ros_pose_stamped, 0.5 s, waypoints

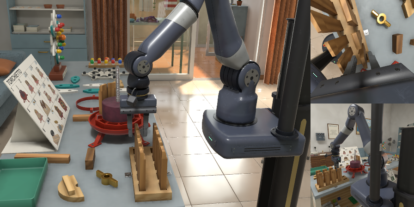R 440 151 124, 0 0 -100, 100 1 0, 36. Base. Camera 517 1128 587, -12 -93 -35, -99 12 2
pose: {position: {x: 0.4401, y: 0.1512, z: 0.1245}, orientation: {x: -0.703, y: -0.711, z: 0.001, w: 0.001}}
gripper: {position: 0.0362}
base: {forward: 0.0000, left: 0.0000, turn_left: 0.000}

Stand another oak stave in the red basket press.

pose: {position: {x: 0.4397, y: 0.1514, z: 0.1242}, orientation: {x: -0.703, y: -0.711, z: 0.000, w: 0.001}}
gripper: {position: 0.0002}
base: {forward: 0.0000, left: 0.0000, turn_left: 0.001}
